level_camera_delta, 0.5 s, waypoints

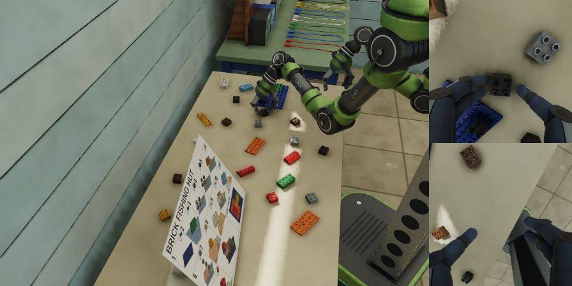R 487 860 1282, 0 100 0, 98 0 21, 71, tips 0 -45 145, 12 43 147, -12 44 147. L 183 956 1259, 0 100 0, -95 0 -30, 45, tips 0 32 145, 12 -30 146, -12 -30 146. Base. Camera 1724, -3 67 74, 100 4 0

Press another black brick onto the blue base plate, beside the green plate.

R500500500500500500501t500500500i500500500m500500500 L500503500500500500483t500488500i500511500m500511500
